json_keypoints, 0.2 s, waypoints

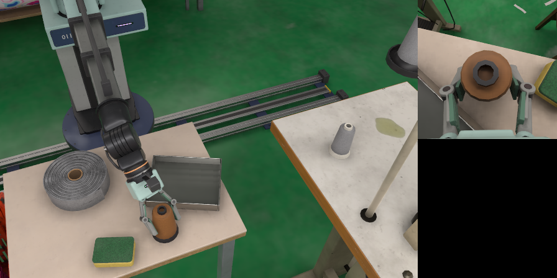R 928 38 48, 66 20 -72, 28 -96 0, 57. Camera 1440 -46 941, -61 24 -75, 36 93 0
{"arm": {"points": [847.9, 14.8, 134.7, 916.6, 75.2, 48.0, 938.4, 1.2, 48.0]}}

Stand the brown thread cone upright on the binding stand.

{"arm": {"points": [847.9, 14.7, 131.7, 911.1, 93.8, 44.9, 943.9, -17.5, 45.0]}}
